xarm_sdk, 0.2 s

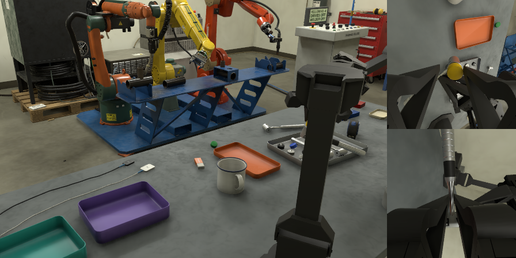R 233 68 172, -42 85 -33, -37 17 91, 7. L 242 104 213, 37 -18 -91, 84 -34 41, 37. Camera -165 997 582, 64 -66 -39, -72 -70 1
right.set_servo_cartesian([232.9, 68.2, 171.6, 109.8, 13.9, -148.9])
right.set_gripper_position(93)
left.set_servo_cartesian([242.3, 103.7, 212.6, 155.8, 1.6, 67.1])
left.set_gripper_position(472)

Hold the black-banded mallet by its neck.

right.set_servo_cartesian([232.7, 68.2, 171.4, 109.7, 13.9, -148.9])
right.set_gripper_position(0)
left.set_servo_cartesian([242.1, 103.8, 212.3, 159.2, 11.7, 90.6])
